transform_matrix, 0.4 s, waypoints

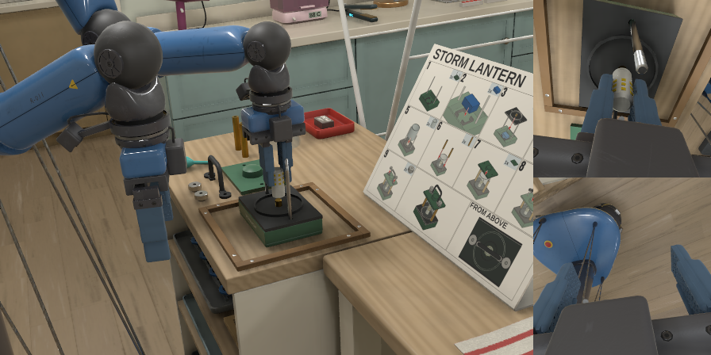R 312 -334 160, 1 0 -100, 0 -100 0, 94. L 489 -55 95, 0 0 -100, -97 -25 0, 20. Base. Camera 404 -1068 539, 6 91 -40, 99 -10 -8
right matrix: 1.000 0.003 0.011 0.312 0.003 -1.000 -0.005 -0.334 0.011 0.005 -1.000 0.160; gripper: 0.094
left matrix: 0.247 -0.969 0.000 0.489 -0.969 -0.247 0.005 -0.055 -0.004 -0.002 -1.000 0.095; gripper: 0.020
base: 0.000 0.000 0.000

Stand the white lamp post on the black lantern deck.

left matrix: 0.256 -0.967 0.001 0.489 -0.967 -0.256 0.005 -0.054 -0.004 -0.002 -1.000 0.086; gripper: 0.010
